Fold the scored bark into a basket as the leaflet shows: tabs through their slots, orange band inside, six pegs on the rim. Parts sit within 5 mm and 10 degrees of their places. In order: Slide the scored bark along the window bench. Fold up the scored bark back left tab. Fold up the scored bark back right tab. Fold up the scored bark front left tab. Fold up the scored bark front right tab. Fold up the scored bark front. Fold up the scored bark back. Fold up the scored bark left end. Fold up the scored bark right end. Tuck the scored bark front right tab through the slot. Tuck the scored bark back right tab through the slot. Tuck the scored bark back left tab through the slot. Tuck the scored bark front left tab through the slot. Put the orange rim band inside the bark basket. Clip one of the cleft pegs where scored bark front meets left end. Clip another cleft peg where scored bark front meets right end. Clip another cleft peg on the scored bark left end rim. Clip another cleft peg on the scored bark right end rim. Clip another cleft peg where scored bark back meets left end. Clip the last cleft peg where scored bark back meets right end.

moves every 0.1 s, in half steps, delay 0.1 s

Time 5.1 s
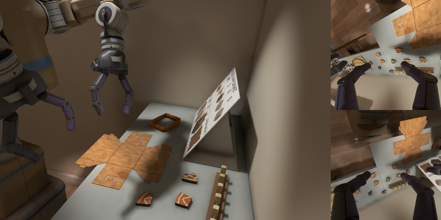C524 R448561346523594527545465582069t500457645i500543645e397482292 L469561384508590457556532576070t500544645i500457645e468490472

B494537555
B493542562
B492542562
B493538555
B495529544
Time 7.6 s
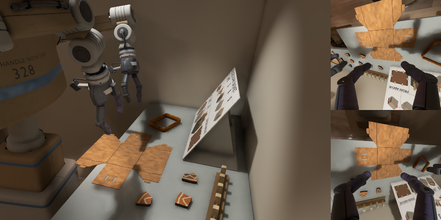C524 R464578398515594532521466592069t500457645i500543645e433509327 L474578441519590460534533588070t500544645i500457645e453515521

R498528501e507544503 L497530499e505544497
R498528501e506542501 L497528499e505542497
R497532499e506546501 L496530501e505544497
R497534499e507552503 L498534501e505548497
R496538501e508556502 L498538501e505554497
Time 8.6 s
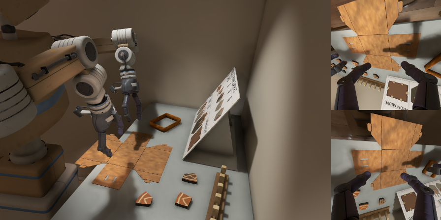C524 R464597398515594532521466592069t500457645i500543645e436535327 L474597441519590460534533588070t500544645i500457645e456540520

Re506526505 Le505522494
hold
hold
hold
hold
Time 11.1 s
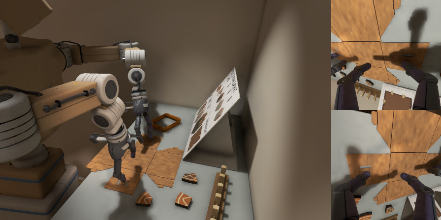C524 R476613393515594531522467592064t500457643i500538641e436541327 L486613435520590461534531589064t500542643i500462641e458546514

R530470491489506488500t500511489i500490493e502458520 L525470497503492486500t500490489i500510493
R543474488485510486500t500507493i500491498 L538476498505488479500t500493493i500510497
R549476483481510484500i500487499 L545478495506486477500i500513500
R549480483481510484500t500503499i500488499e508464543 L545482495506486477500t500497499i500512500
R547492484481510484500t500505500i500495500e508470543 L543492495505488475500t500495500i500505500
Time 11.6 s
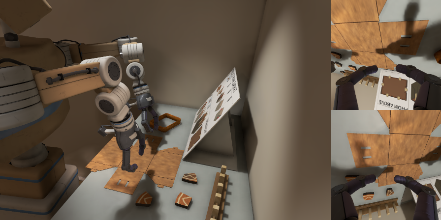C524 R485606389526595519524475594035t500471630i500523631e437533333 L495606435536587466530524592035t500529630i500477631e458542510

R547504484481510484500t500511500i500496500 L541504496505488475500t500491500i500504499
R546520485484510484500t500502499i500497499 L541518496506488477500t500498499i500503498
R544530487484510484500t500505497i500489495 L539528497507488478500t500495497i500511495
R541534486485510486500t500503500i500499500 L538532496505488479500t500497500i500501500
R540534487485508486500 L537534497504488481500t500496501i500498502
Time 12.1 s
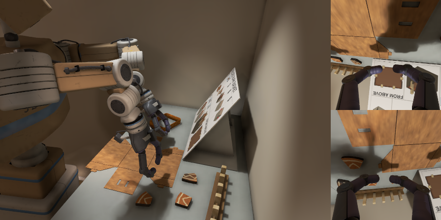C524 R501611384541591499531487594015t500480628i500511628e441532345 L509610433559577477522512597015t500521628i500489628e459545501

R532530490487506487500t500504502 L529528497505490482500t500496502
R524520493489506491500t500503499i500496498 L522522497503492486500t500498499i500503499
R514512495494504495500t500507496i500488493 L514512500500496490500t500494496i500511494
R506506498497502495500t500501500i500502501 L506506501501498494500t500499500i500499500
Li500495502
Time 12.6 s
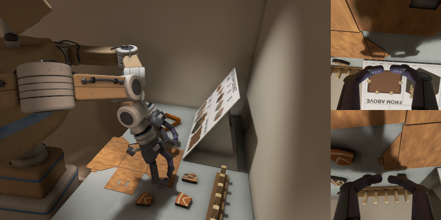C524 R509617381548587488535493593003t500487628i500507626e444537351 L516616433570570483517507598006t500514628i500492627e459550496

hold
hold
L498498501
R497498499
R497504499 L498504501
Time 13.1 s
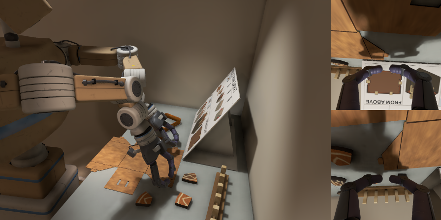C524 R509617381549586487535493593013t500485630i500515631e444537351 L517617433570569484516506598014t500516630i500485630e459550496

R500510500 L499510498
R501516502501500502500 L500516500
R501520502 L500522500499500498500
R501518502 L498520501
R498514501 L498512501
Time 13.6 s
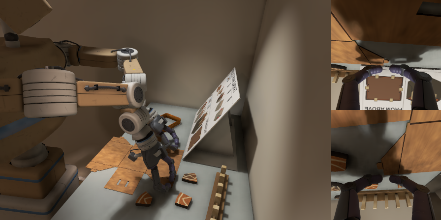C524 R510622382548587488535493593013t500485630i500515631e445540352 L517622433570569483516507598014t500516630i500485630e459554496

L498506501
hold
R497502499
Rt500499501
Lt500500501
hold
Li500500501
Lt500500501
Ri500501502 Li500500501
hold
L497502499
R497502502 L497502495
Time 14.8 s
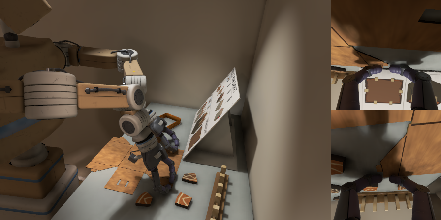C524 R510623382549587488535493593013t500485630i500514630e445541352 L517623433571569483516507598014t500515630i500485630e459554496

R499502506t500499501 L495502493
R498502508502500499500t500499501i500502502 L493502490501502502500i500499501
R500502510 L493502490e497498485
Ri500503502 L494502492502500499500i500498501e500494486
R499502506 L495502493502500499500e499500488
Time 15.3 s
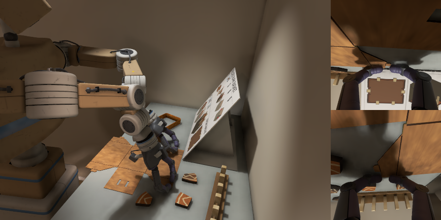C524 R510623383549586488536493593013t500484630i500514630e445541353 L517622431571569484517506598013t500516630i500486630e459554494

Ri500503502 L495500493504500499500
Ri500503502 L497500495507500500500t500498500
Rt500501501i500503502 L497500495509500499500i500497501
L497500495513500498500t500497499
Rt500502501i500504502 L497498495515502497500i500497502
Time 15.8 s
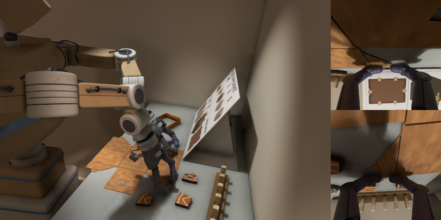C524 R510623383549586488536493593015t500483631i500514631e445541353 L517622431572569490516498599014t500517631i500486630e458553488

L495498496515502497500t500497498
Rt500502500 L496498498517500496500i500496503
Ri500503501 L495498496518500498500t500496498
L495498496518500498500t500496498
Rt500502500 L497498495515500497500
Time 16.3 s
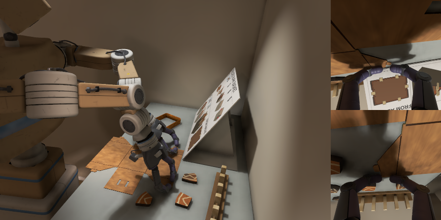C524 R510623383549586488536493593015t500484631i500515631e445541353 L517622431573568499517484597014t500516631i500486630e456553482

L495498493512500497500i500496503
Ri500502501 L494498492508500497500t500496498
L492500488502500499500t500497497i500495502
L493500486496502501500
Rt500503499i500501501 L493502486486502505500t500495497i500497501
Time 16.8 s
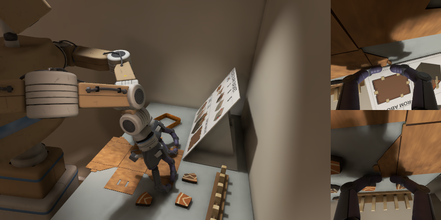C524 R510623383549586488536493593015t500484630i500516631e445541353 L517621429575566503516478596019t500518631i500483632e455553476

L493502486476500507500i500499500
L492506488468500507500t500493498i500503499
L495504496467500505500i500503498
Ri500500501 L496500498470500506500t500499500
L497500499476500504500t500501501
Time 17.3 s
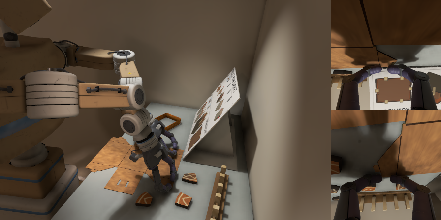C524 R510623383549586488536493593015t500484630i500516631e445541353 L516622427571569487517501599011t500511628i500484631e457554485

Ri500499501 L498498501484500501500t500502501
L498498501491502501500t500503502
Lt500503502
Rt500503499 L498500501t500504502
Ri500499501 Lt500504503
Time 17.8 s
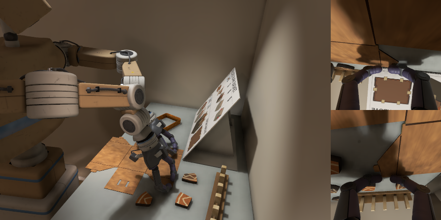C524 R510623383549586488535492593015t500484630i500516631e445541353 L515622426570568479517512598012t500513628i500485631e459555493

Lt500504503
Ri500498501 Lt500505503
Lt500505503
Ri500498500 Lt500505504
Lt500505504
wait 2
Lt500505504
hold
L499502506502500499500
Rt500503498 L500500507504500499500
L502494511509500499500t500505503
R497502502 L505488514513500498500
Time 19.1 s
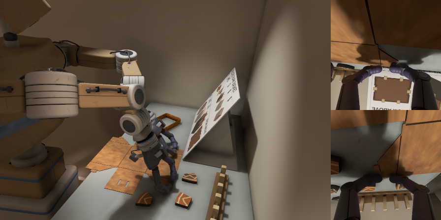C524 R510623383549586488536493593014t500484630i500515631e445541353 L516622427570569481517510598015t500516631i500485631e458554492

R496496501 L508478519512500499500e499480491
R492488498 L510472522507500500500t500498498e498478501
R484474491496500501500 L508474519t500496497e500482507
R478464486494500502500t500499501 L505480514
R478470486495500503500t500498502i500501500 L503486508499500498500
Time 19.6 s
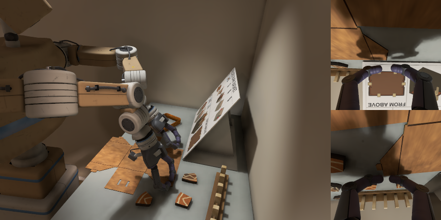C524 R508619382549586487535494593010t500487628i500514631e444538351 L518617432570569486517503598016t500517631i500485631e459549493

R485478489497500502500 Lt500499500
hold
R494494499t500499500
hold
hold
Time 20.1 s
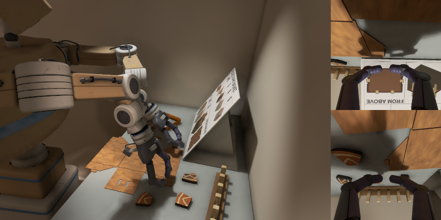C524 R506616380547587485535496594013t500485630i500515631e443536350 L519616432571569485517503598015t500516630i500485631e459549493

R495504503 L501502497498498501500
R492510506502498499500 L504510495
R487518506503498498500e502510496 L506518491496498501500
R486524505503498498500e501510494 L508524490496498501500
R488524503 L507522493
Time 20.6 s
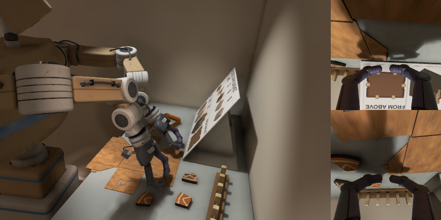C524 R504619381548586487534495594014t500485630i500515631e443537349 L521619430571569485516506599015t500516630i500485631e459551492

R492520503502500499500 L503518498498498501500
R495510503 L502510499
R497502502 L497504499
R497502502 L496502498
R498502504 L495502496
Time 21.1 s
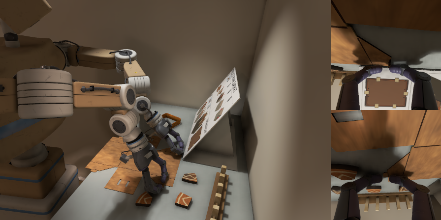C524 R503623381549586488534494594013t500485630i500514630e444539349 L522623430570569485514506599014t500516630i500485630e458554490

R498502508 L494502495497502499500i500500501
R500502510 L494502492
R500502510498500501500i500502501 L495502493
R500502510 L495502493498500501500
R498500508498500501500
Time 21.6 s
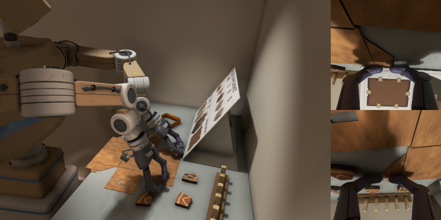C524 R504623383549586487534495594014t500483630i500514630e444539351 L521623428571569484515507599014t500516630i500486630e458554490

R499500506496500501500i500502502 Lt500499500
R499500506492498503500i500502502
R498500504489498505500t500503500 Lt500498500
R498500504486500505500
R498498504485500506500t500504499i500503502 Li500499501
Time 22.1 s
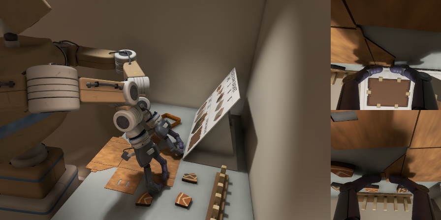C524 R504623383546586480534504594015t500483631i500514630e445539358 L521623428571569484515507599014t500516630i500486631e458554490

R498498504485500506500t500504498
R498498504483500504500 Lt500498500
R498500504483500504500t500504497
R498498504483500504500t500504497 Lt500497500i500498500
R499498506486500505500i500503503
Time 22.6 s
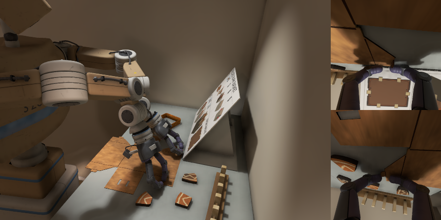C524 R504622383542584467534519592014t500484631i500514630e445540369 L521622428571569484515507599014t500516630i500485631e458554490

R498498508488500503500t500504497
R500500510t500504497 Li500499501
R499500513500498500500t500505497 Li500501500
R500500514511498498500i500504502
R500502517518500495500
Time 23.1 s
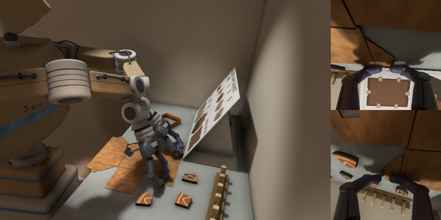C524 R504621385542584465533521592017t500483630i500516632e444540372 L521622428571569484515507599014t500516630i500485631e458554490

R500506514526500492500t500506498i500500499
R499504506530500491500t500502500i500499499
R498502504532500490500t500500501
R497500502529500490500
R497498499520500494500t500498502 L495502496
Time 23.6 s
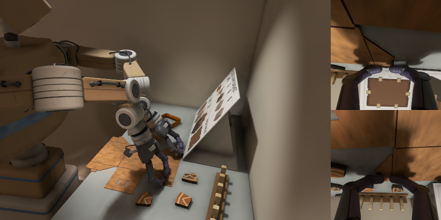C524 R505622387549586487534495594010t500489628i500515631e445540355 L522623428571569484515508599014t500515630i500485630e458554490

R497498499512500497500t500498502i500499500
Rt500497502
R498500501502500499500t500496503
hold
Rt500496503 Lt500499500
Rt500496503
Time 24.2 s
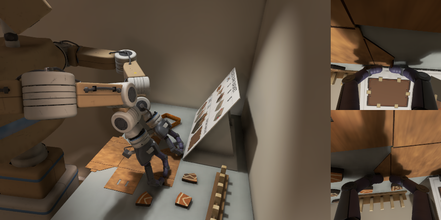C524 R505622388551586492534489593011t500487629i500514631e444540351 L521623428571569484515508599013t500515630i500485630e458554490

Rt500495503i500501500
Rt500495503
Rt500495503
Rt500495503
Rt500494504
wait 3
R497502495498500501500
R496498491494500502500 Lt500499500
R495492486491500504500 Lt500499500
R498484480489500505500t500496503 L496498498t500500501
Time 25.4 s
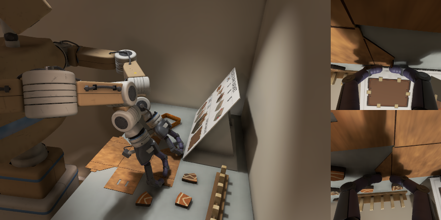C524 R504621386549586489534493594017t500482632i500515631e445540353 L521623428571569484515508599013t500515630i500485630e458554490

R499476477491500504500t500499501e497478509 L494494499t500500501
R500474478494500502500t500503498e496480501 L491482508503500501500t500501500
R500476483t500504497 L489470520504500499500t500500499
R499482488 L489466522504500499500
R498490494502500499500t500502499 L489470522504500499500
